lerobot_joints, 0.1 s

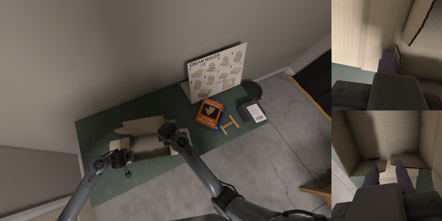R joints -3 -2 -29 98 -10 -99 -54, 345 -33 75, -6 0 -100, 100 7 -6, 35. L joints -11 30 -25 106 -51 -68 87, 298 207 20, 13 0 -99, 7 -100 1, 0. Torso joints 756. Base. Head -8 68. Camera 216 -8 884, 37 -5 -93, -14 -99 0
{"right_j1.pos": -3.2, "right_j2.pos": -1.6, "right_j3.pos": -29.4, "right_j4.pos": 97.6, "right_j5.pos": -10.1, "right_j6.pos": -98.7, "right_j7.pos": -54.5, "right_grip.pos": 37, "left_j1.pos": -11.0, "left_j2.pos": 29.8, "left_j3.pos": -24.6, "left_j4.pos": 106.3, "left_j5.pos": -51.4, "left_j6.pos": -68.0, "left_j7.pos": 87.3, "left_grip.pos": 0, "t1.pos": 755.6, "forward.pos": 0.0, "left.pos": 0.0, "turn_left.pos": 0.0, "pan.pos": -8.0, "tilt.pos": 68.0}

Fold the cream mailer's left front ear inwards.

{"right_j1.pos": -3.3, "right_j2.pos": -1.4, "right_j3.pos": -29.2, "right_j4.pos": 96.3, "right_j5.pos": -10.1, "right_j6.pos": -97.7, "right_j7.pos": -54.6, "right_grip.pos": 41, "left_j1.pos": -7.9, "left_j2.pos": 23.1, "left_j3.pos": -24.2, "left_j4.pos": 103.0, "left_j5.pos": -56.4, "left_j6.pos": -72.6, "left_j7.pos": 89.0, "left_grip.pos": 0, "t1.pos": 754.7, "forward.pos": 0.0, "left.pos": 0.0, "turn_left.pos": 0.0, "pan.pos": -8.0, "tilt.pos": 68.0}
